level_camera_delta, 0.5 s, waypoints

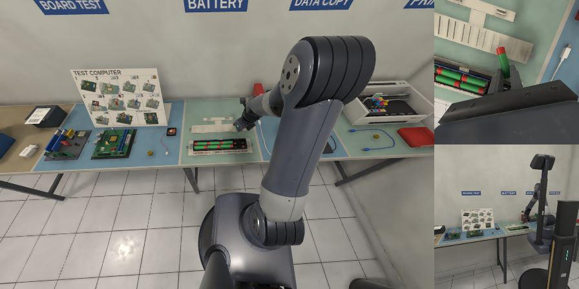R 123 613 483, -14 95 28, 81 -6 59, 17. Base. Head 5 58. Camera 1480, 0 85 53, 100 0 0

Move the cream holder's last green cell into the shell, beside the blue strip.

R510500475499456496495 B500500500
